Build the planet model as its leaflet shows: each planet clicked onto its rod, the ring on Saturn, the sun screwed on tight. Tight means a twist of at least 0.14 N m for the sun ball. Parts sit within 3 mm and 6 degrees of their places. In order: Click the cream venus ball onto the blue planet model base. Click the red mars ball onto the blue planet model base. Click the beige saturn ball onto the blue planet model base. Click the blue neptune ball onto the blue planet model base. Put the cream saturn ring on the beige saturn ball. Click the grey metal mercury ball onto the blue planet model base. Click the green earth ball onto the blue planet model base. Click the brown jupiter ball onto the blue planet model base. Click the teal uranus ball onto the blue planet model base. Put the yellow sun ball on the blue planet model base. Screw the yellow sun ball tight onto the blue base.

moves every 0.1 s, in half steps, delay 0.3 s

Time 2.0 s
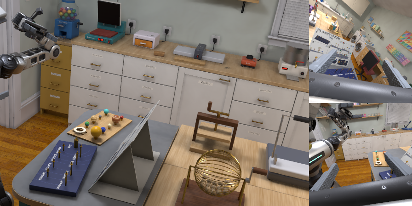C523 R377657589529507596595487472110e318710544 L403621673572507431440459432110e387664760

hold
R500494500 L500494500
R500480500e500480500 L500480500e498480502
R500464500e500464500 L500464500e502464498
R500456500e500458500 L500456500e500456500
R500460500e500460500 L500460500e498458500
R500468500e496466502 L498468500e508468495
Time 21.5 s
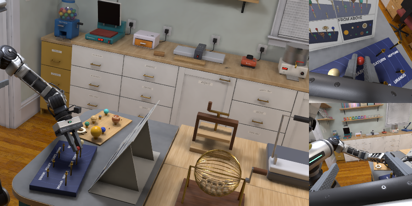C523 R377645588529507596595487472110e318699544 L457715599553570452433500426016e411702691

L500512500
L500516500
L500520500
L500524500
L500528500
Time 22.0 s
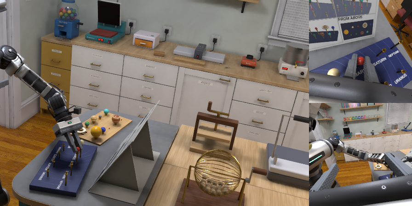C523 R377645589529507596595487472110e318699544 L457716599553570452433500426016e411702692

hold
hold
hold
L500514502
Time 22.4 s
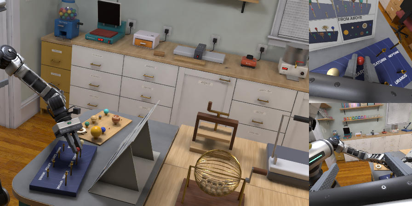C523 R376645589529507596595487472110e318699544 L457716599554568451433500426016e410703692

L500502502504500506514
L500498500
hold
hold
L500498502
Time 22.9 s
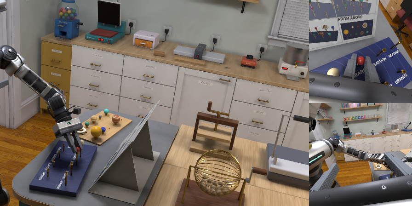C523 R377646588529507596595487472110e318699544 L457717600553570452433500426031e411703692

L496484506e500500498
L493466511500498500500
L492458523500494500500
L497460542500490498500
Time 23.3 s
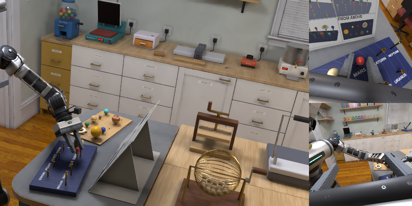C523 R377645588529507596595487472110e318699544 L457716600552571452433500426030e411702691

L499466568500486498500
L502472588500480500504
L502482592500476500500
L504492588500472498504
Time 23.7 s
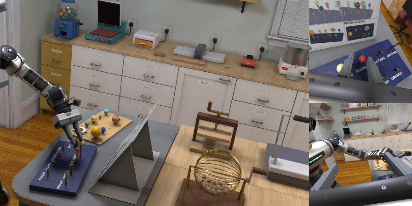C523 R377645588529507596595487472110e318699544 L455707607556570455437500422030e412700697

L504496588500466498500e498488558
L504498592500464498505e505468566
L503498598500464498500e505456574
L503500604500464498504e495460575
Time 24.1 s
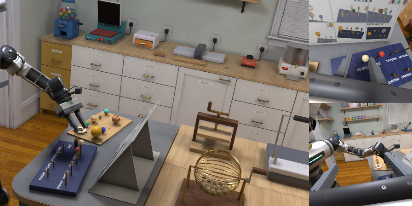C523 R377645588529507596595487472110e318699544 L456703627564569466453501412038e411699710

L502500610500464498500e487458579
L502502612500464498505e481458577
L502504610502464498500
L501506606502464498504
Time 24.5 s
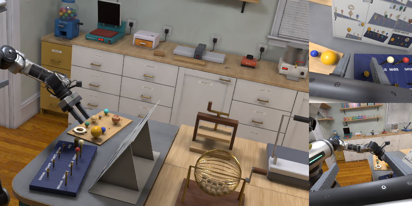C523 R377645588529507596595487472110e318699544 L456703646571568483476501403047e411693722

L501512600500464498500
L499518596500464498500
L499526594500468498500
L498534592500474498500
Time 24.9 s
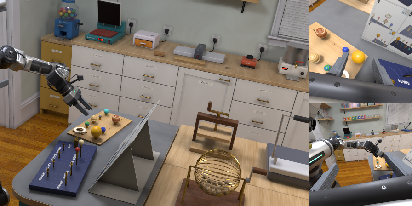C523 R377645588529507596595487472110e318699544 L456704673575566505507501400056e404683741

L498546588500482500500
L500552580500486500503
L500548562500488500500
L499538542500492500500
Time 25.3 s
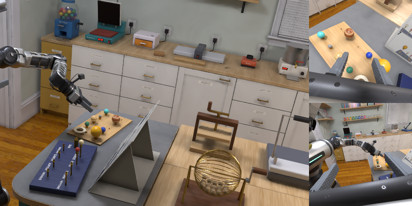C523 R377645588529507596595487472110e318699544 L456710694573565522528500404056e396670753

L499522520
L498508506
hold
hold
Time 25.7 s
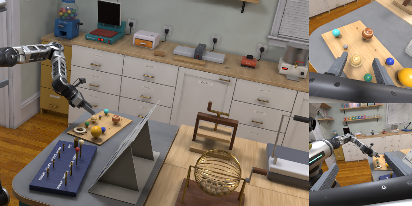C523 R377645588529507596595487472110e318699544 L456719706572565527535500406059e394663756

hold
hold
L510524501
L518548505
L517550507
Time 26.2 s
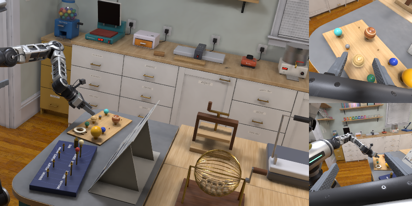C523 R377645589529507596595487472110e318699544 L455720706571565527535500406059e393662756

L510538505
L508526503
L506518502
L502510502
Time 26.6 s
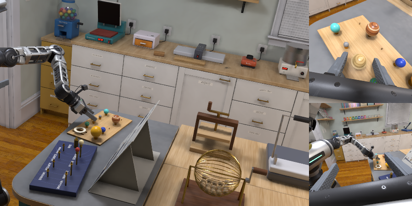C523 R377645589529507596595487472110e318699544 L459729708571565527536500407059e394667756

L500504500
hold
L500500500500500500470
hold
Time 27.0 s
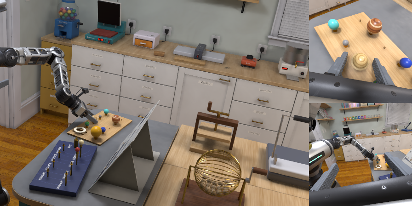C523 R377645589529507596595487472110e318699544 L460732708571565527535500406059e394670755

hold
hold
L500498500
L500486500
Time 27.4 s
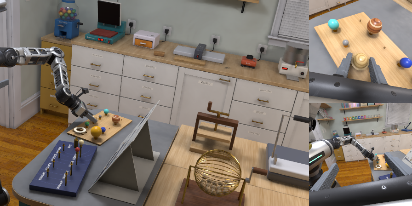C523 R377645588529507596595487472110e318699544 L460732708571565527535500406039e394670755

L500470498
L498462494500502500500
L493456486500504500500
L486444471500508500500
L481432455500514500500
